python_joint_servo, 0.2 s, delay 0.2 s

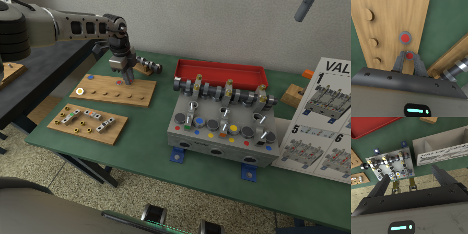R joints 128 33 -108 82 -60 98 -134, 468 -178 350, 0 0 -100, 0 -100 0, 110. L joints 89 36 -116 53 -74 68 -76, 567 334 27, 0 0 -100, 100 0 0, 26. Torso joints 378. Base. Head 14 53. Camera 111 18 462, 58 15 -80, 25 -97 0
right.servo_j([2.233, 0.580, -1.886, 1.429, -1.043, 1.718, -2.342])
right.gripper.move(0.110)
left.servo_j([1.548, 0.627, -2.021, 0.929, -1.296, 1.195, -1.320])
left.gripper.move(0.026)
torso.move(0.378)
base.move(0.000, 0.000, 0.000)
head.move(0.252, 0.931)

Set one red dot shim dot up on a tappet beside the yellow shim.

left.servo_j([1.681, 0.685, -2.010, 1.065, -1.310, 1.296, -1.248])
left.gripper.move(0.000)
